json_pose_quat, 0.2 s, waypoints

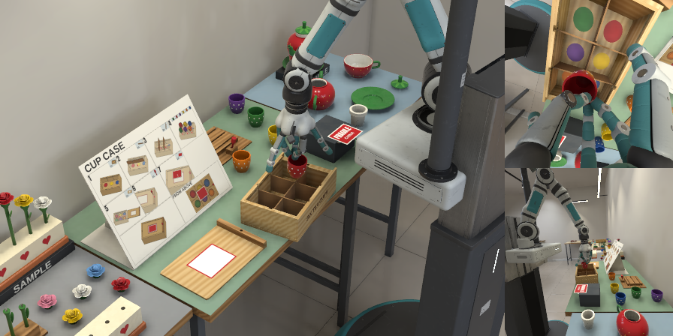R 380 201 150, 4 0 -100, 95 -31 4, 1, tips 0 -7 146, 89 -29 145, 6 7 148, -6 7 148, -94 -31 143. Base. Camera -849 1550 1435, 58 -56 -59, -70 -71 -1
{"arm": {"position": [0.380, 0.201, 0.150], "rotation": [0.012, 0.809, 0.588, 0.015], "gripper": 0.001, "thumb": [0.000, -0.007, 0.146], "index": [0.089, -0.029, 0.145], "middle": [0.006, 0.007, 0.148], "ring": [-0.006, 0.007, 0.148], "little": [-0.094, -0.031, 0.143]}, "base": [0.000, 0.000, 0.000]}

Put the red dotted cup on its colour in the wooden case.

{"arm": {"position": [0.376, 0.226, 0.150], "rotation": [0.013, 0.901, 0.434, 0.020], "gripper": 0.000, "thumb": [0.000, 0.004, 0.140], "middle": [-0.002, -0.001, 0.141], "ring": [0.003, -0.003, 0.140], "little": [-0.099, -0.033, 0.140]}}
